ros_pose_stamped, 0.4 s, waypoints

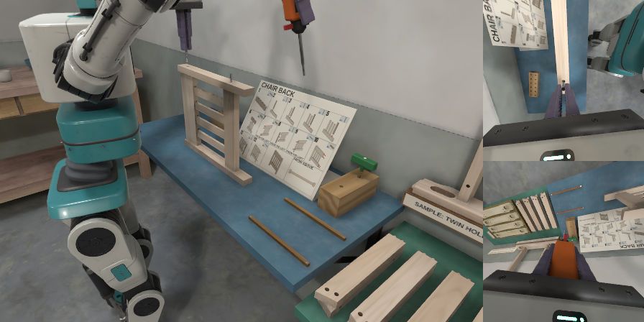R 463 -337 519, 41 -13 -90, 13 99 -8, 42. L 350 212 393, 0 1 -100, -94 -35 0, 8. Base. Camera 101 -909 563, 33 81 -49, 93 -38 1
right_pose: {position: {x: 0.4629, y: -0.3370, z: 0.5193}, orientation: {x: 0.054, y: 0.974, z: -0.055, w: 0.212}}
right_gripper: {position: 0.0418}
left_pose: {position: {x: 0.3500, y: 0.2116, z: 0.3927}, orientation: {x: -0.822, y: 0.570, z: 0.002, w: 0.003}}
left_gripper: {position: 0.0084}
base: {forward: 0.0000, left: 0.0000, turn_left: 0.000}

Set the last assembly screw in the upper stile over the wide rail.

right_pose: {position: {x: 0.4625, y: -0.3367, z: 0.5203}, orientation: {x: 0.054, y: 0.974, z: -0.055, w: 0.212}}
right_gripper: {position: 0.0318}
left_pose: {position: {x: 0.3504, y: 0.2121, z: 0.3808}, orientation: {x: -0.821, y: 0.570, z: 0.001, w: 0.003}}
left_gripper: {position: 0.0004}
